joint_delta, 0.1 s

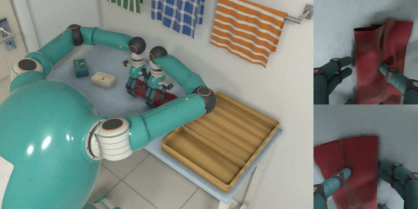R joints 115 49 -72 99 -88 91 76, 504 -52 21, -3 0 -100, -100 0 3, 55, tips 0 -36 145, 12 35 146, -12 36 146. L joints 112 49 -68 101 -90 94 76, 501 55 22, -2 -1 -100, 100 -1 -2, 50, tips 0 34 146, 12 -33 146, -12 -33 147. Torso joints 307. Base. Camera -294 -730 966, 56 47 -68, 65 -76 1

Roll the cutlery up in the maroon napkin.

R499500500500499499500501t500499500i500500500m500500500 L498500499500498498500501t500501500i500501500m500501500 B500500500
